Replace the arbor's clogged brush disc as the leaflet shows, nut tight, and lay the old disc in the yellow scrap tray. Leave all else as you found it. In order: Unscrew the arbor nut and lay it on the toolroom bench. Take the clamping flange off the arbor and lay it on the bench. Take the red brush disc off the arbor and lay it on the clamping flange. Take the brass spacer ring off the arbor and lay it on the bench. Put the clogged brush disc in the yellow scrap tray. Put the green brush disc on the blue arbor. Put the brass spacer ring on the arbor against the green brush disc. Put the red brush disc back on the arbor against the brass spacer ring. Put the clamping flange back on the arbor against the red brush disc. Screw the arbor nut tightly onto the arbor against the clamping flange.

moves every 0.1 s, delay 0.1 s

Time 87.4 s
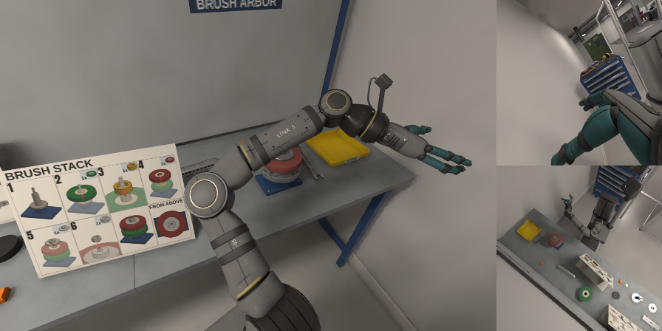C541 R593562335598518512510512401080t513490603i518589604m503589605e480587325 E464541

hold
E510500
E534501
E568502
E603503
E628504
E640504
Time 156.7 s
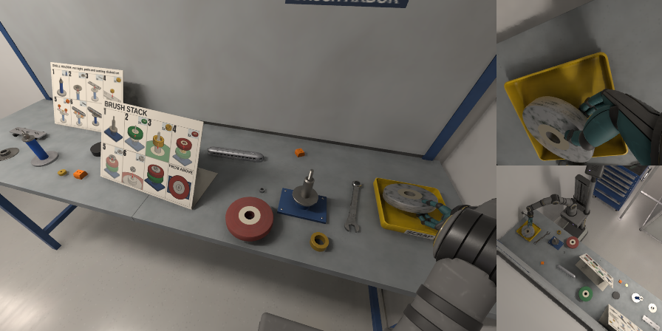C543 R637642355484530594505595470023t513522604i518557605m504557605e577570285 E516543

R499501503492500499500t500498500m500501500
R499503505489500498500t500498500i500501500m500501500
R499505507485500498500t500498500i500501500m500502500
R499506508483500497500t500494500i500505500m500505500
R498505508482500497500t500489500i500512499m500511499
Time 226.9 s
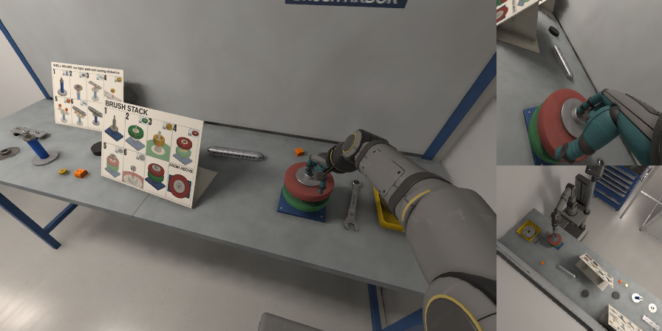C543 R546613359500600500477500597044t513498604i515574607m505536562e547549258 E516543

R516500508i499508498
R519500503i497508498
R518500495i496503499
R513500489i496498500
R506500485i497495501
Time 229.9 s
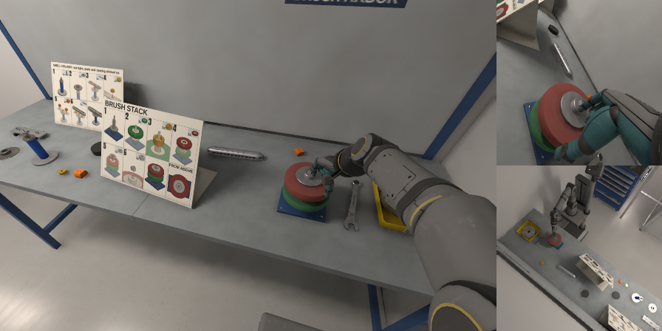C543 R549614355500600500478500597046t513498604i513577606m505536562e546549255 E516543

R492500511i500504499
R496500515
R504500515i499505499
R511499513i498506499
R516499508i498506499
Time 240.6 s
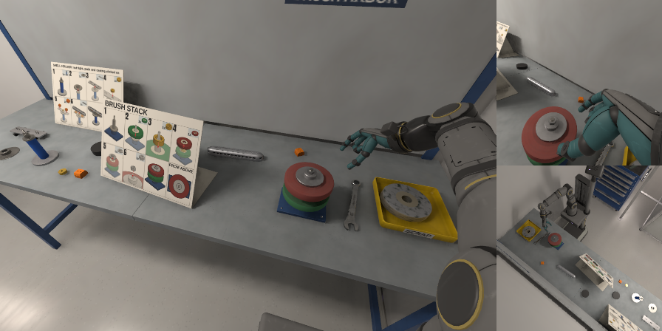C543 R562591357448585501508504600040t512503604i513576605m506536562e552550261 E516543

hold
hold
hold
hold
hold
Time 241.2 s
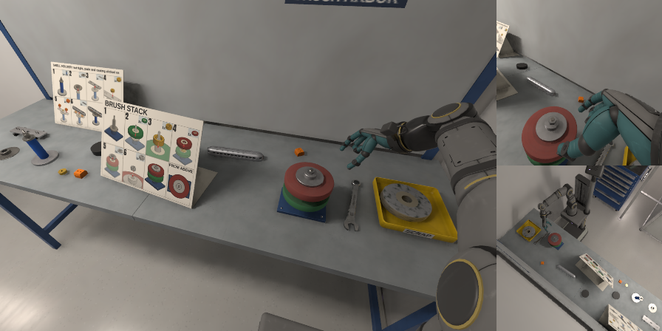C543 R562592357448585501508504600040t512503604i513576605m506536562e552550261 E516543

done
